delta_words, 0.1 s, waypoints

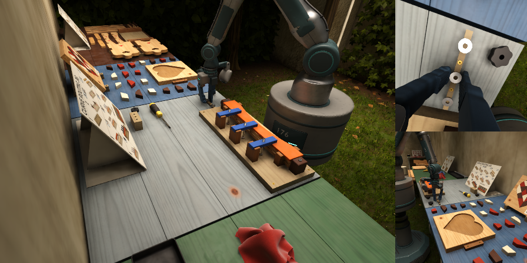R 76 585 1114, 2 100 1, 89 -3 45, 23. Base. Camera 597, 2 58 82, 100 -3 0

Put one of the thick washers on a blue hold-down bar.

R up 5 tipaway 0 close 5 B500500500
